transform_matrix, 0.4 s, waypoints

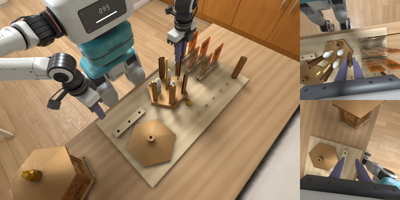R 372 -260 213, 0 0 -100, -98 -18 0, 44. L 393 186 201, 0 0 -100, -5 100 0, 20. Base. Camera 763 -265 781, -43 29 -85, 66 75 -8
right matrix: 0.183 -0.983 -0.001 0.372 -0.983 -0.183 -0.001 -0.260 0.001 0.001 -1.000 0.213; gripper: 0.044
left matrix: -0.999 -0.053 -0.002 0.393 -0.053 0.999 -0.001 0.186 0.002 -0.001 -1.000 0.201; gripper: 0.020
base: 0.000 0.000 0.000

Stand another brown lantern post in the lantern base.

right matrix: 0.183 -0.983 0.000 0.372 -0.983 -0.183 -0.003 -0.260 0.003 0.000 -1.000 0.213
left matrix: -0.999 -0.052 -0.001 0.394 -0.052 0.999 0.000 0.186 0.001 0.000 -1.000 0.191; gripper: 0.010
